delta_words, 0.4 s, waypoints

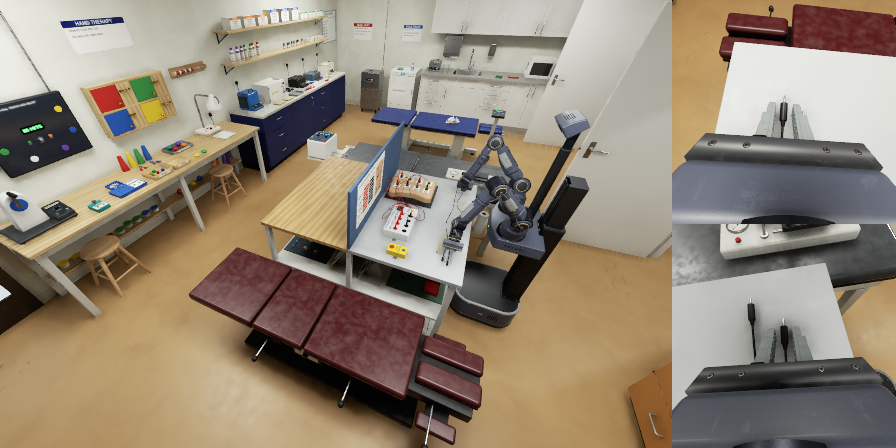R 1017 1244 1902, 35 71 61, 87 -1 -49, 23. L 651 1244 1127, -30 71 -64, -90 0 43, 23. Base. Camera 1270, -1 64 77, 100 2 0

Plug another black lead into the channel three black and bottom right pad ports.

R down 11 away 1 tipaway 0 L down 11 tipaway 0 B500500500
